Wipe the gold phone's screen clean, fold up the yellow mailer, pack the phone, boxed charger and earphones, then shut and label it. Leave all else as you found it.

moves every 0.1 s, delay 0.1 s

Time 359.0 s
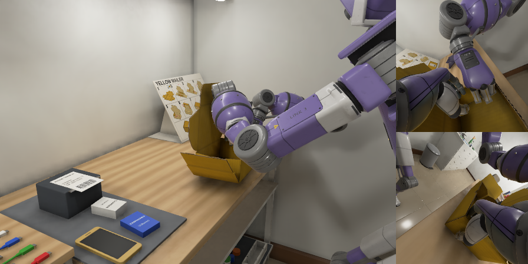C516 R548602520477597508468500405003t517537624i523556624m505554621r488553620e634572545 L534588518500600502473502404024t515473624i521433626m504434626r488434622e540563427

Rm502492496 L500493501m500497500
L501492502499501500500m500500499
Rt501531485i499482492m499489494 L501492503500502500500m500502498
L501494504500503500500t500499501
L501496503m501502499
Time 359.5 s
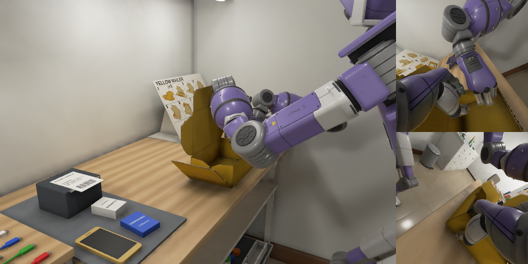C516 R548602520477597508468500405003t517538623i519557625m504555622r488553620e634572545 L534585519500600500471500404024t515473624i521434626m503432626r488434622e539561429

Ri502480491m502491495
Lm500501500
hold
Rt500530485m501490495 L500500500500501500500
L500501503500507500500
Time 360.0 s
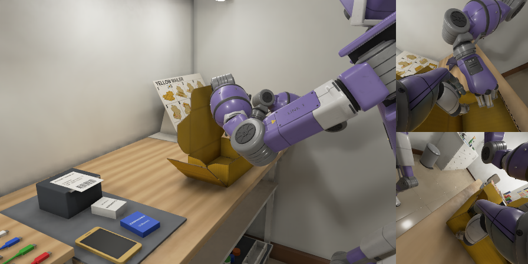C516 R548602520477597508468500405003t517538623i520557625m504554622r488553620e634572545 L534584520500600500470500405022t515472625i521434626m504434625r488434622e538560430

L501501505500512500500
L501503505500510500500
L501504504500505500500
L501503502500502500500
hold
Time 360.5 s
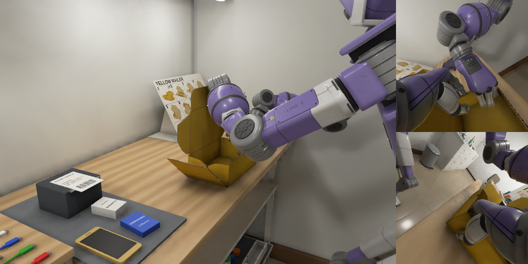C516 R548602520477597508468500405003t516538623i520557625m503554622r488553620e634572545 L534585522500600500457500410022t515472625i521434626m504434625r488434622e538558434

Rt499530485i500481491m502491495
hold
hold
L500502499
L499504499500501500500
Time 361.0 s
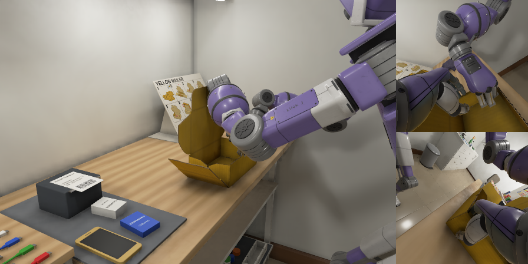C516 R548602520477597508467500405003t517538623i521557625m504554622r488553620e634572545 L535585522500600500456500410022t515472625i521434626m504434625r488434622e538559434

Rt497530484m501490494 L499505499
L499505498
L498507498i500501499
L498510497
L498512497
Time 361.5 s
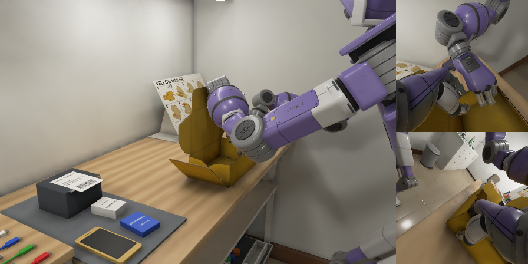C516 R548602520477597508467500405003t516538623i521557625m505554622r488553620e634572545 L534586522500600501455501411022t515472625i521434626m504435625r488434622e539559433

L497513496
L497513496m500498501
hold
hold
R500501500 L497515496i499503501
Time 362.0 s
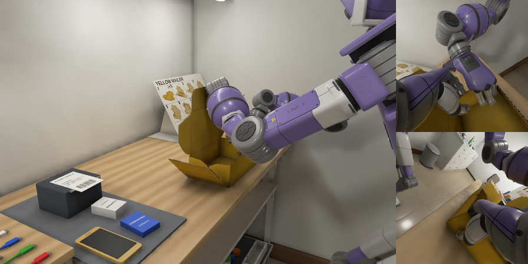C516 R548602520477597508467500405003t516538623i521557625m505555622r488553620e634572545 L534586522501600503455503411022t515472625i521433625m504435625r488434622e539560433

L497518496i499504501m501497502
R500502500 L497520495
L496523495
R500503500 L496526495m500497501
Rt497530485r500498499 L496528494i499504500
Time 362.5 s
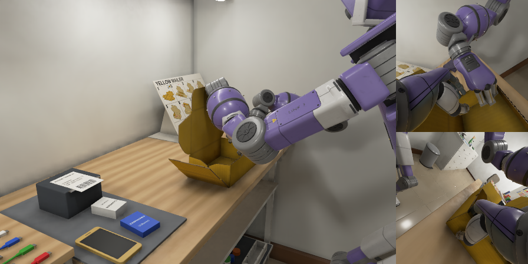C516 R548603520476597508467500406003t516538623i521557625m505555622r488553620e634572545 L534586522502600505455505411022t515472625i521434626m505436625r488434622e539560432

Lm499496501
hold
Lm499495501
hold
Rt496527487i499484493m500490495 Lm500495502
Rt495520492i499489495m500492496r500499500
Rt495515494i500491497m500495498r500500501
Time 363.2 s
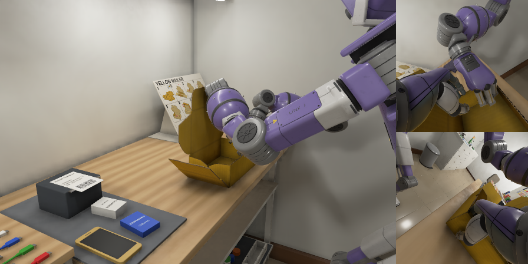C516 R548603520476597508467500406003t516538623i521557625m505555622r488553620e634572545 L535586522503600506455506411022t515472625i521434625m504435625r488434622e539560432

Rt496512495i500493497m500497499
Rt497510496m500498499r500499500 Li499504500
Rt497509497i499494498m500498499 L496527495
Rt498508498i499495499m500499500 Lm500495502
Rt498507498
Rt498506498i500494498
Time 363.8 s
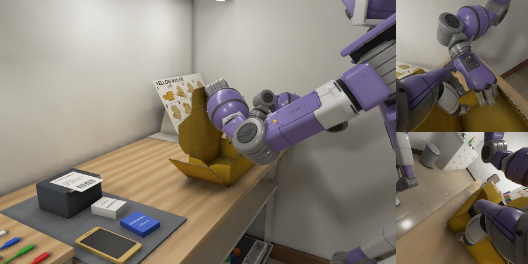C516 R548603520477597508467500405005t515537624i521559626m504556623r488553621e635572545 L535586522502600505455506411022t515472625i521434625m504435625r488434622e539560432

hold
Rm500499500
Rt499506498i500495498
Li500504501
Rt499504499i500497499
Rt500501500i500499500m500499500r500499500 L496528494
Rt500499500i500501500m500501500r500501500 L496529494m500494502
R498501501t500499500i500501500r500502500 L498501501500500500500t500499500i499505500m500496502r500501500
Rt500498500i500502500m500502500r500503500
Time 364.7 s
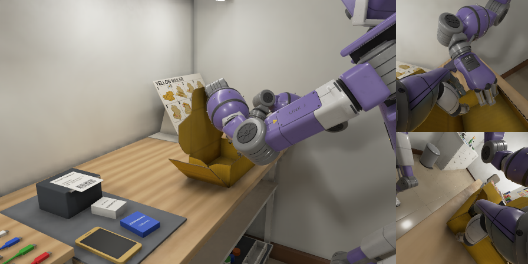C516 R548603520477597508467500405007t515536624i521559626m504557624r488553621e634572545 L534586522502600506455506411022t515472625i521435626m504434626r488434622e539560432

Rt500498500i500502500m500503500r500503500 Lm499500500
Rt500496500i500503500m500504500r500504500 L501502500i501498500m500503499
Ri500503500r500505500 Lm500504499
Rm500502501r500505500 Li501497500m500504499
Rt500498500i500503500m500503501r500506500 L500501500t500502500i500494500m500502499r500498500
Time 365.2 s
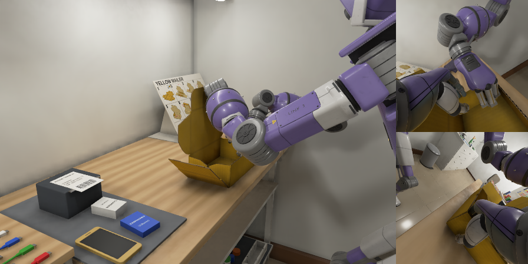C516 R548603520477597508468500405016t515532624i521563626m504561624r488559621e634572545 L534586522503600506455507411020t515471625i521439626m504433626r488435622e539561432

Rt500492500i500508500m500509501r500511501 L500496499t500507499i500487499m500496499r500492500
R500500500t500490501i500509500m500511501r500512501 L500491499t500509499i500484499m500491499r500491500
L498488498t500507500i500491500m500492500
Rt500495500 L497489495i500498500m500496500
R500500500m500502500 L496491491i500502501
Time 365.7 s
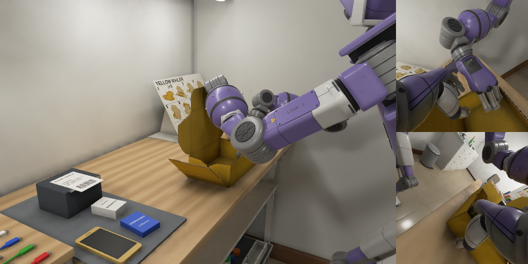C516 R548603520477597508468500405035t515522625i521572626m504572625r488573622e634572545 L534583521502600506455506411038t515479624i521424625m504427625r488427622e538559432

R500499500 L495493488
L494494487
L495495489i500501500
L497497493
hold
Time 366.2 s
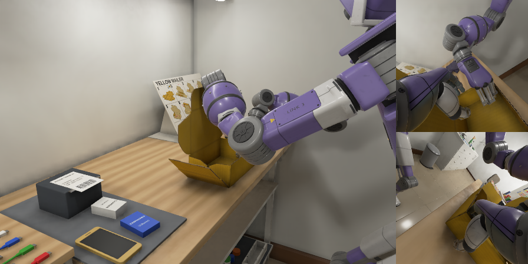C516 R548602520477597508468500405039t515520624i521573626m504574625r488574622e634572545 L531579516502600506455506411039t515480625i521426626m504426625r487426622e536559428

L500501500
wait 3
R501500500
hold
hold
R500497500500501499500i500499500m500499500r500499500 L499499497
R498479500499503497500t500505500i500494500m500495500r500495500 L495491482499497500500t500506500i500494500m500494501r500494500
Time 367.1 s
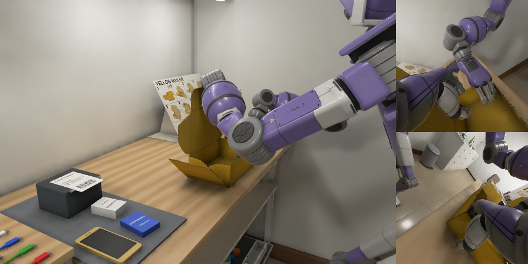C516 R548602520477597508468500405039t515520624i521573626m504574625r488574622e634572545 L531579515502600505455506411039t515480625i521426626m504426625r487426622e536559427

R496459500498505495500 L490482465498494500500t500510500i500490500m500490501r500490500
R494450500498506493500i500494500m500495500r500495500 L486478457498493500500m500491500
R492453499498507493500t500504500i500494500m500495500r500494500 L485479456498494500500
R488469496497510495500i500494500m500495500 L483481457
R484486493496514497500t500504500i500494500m500495500r500494500 L480484458
